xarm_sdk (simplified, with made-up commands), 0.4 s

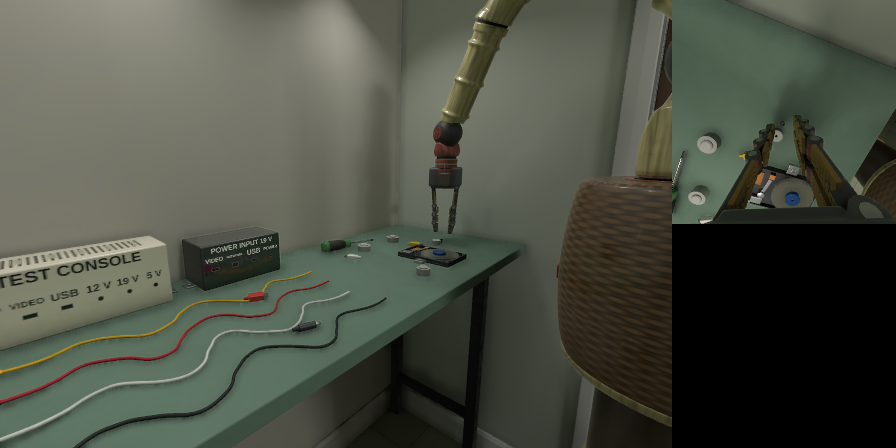R 548 -147 876, 0 0 -100, -92 -39 0, 30. Camera 52 771 1083, 72 -67 -19, -69 -73 -2
arm.set_servo_cartesian([547.9, -147.3, 875.7, -180.0, 0.1, -67.3])
arm.set_gripper_position(192)

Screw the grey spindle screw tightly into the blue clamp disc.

arm.set_servo_cartesian([551.4, -154.2, 867.6, -179.6, -0.1, -67.2])
